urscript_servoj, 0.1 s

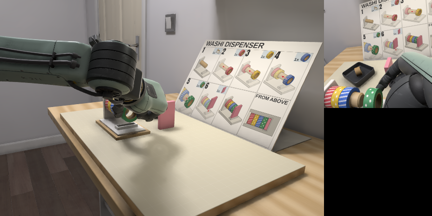R joints 42 -3 90 59 -83 -26, 480 -62 84, 7 76 -64, 100 -8 0, 28, tips 19 23 149, 20 86 150, 8 54 76, -14 51 67. Torso joints 764. Camera 164 -592 263, 59 76 -27, 79 -61 3
servoj([0.7399, -0.0543, 1.5757, 1.0341, -1.4399, -0.4494])
rq_move(193)
set_thumb([0.019, 0.023, 0.149])
set_index([0.020, 0.086, 0.150])
set_middle([0.008, 0.054, 0.076])
set_ring([-0.014, 0.051, 0.067])
set_torso([0.764])

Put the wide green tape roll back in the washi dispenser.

servoj([0.7219, -0.0727, 1.6017, 1.0227, -1.4169, -0.4348])
rq_move(228)
set_thumb([0.020, 0.040, 0.146])
set_index([0.022, 0.070, 0.146])
set_middle([0.008, 0.053, 0.076])
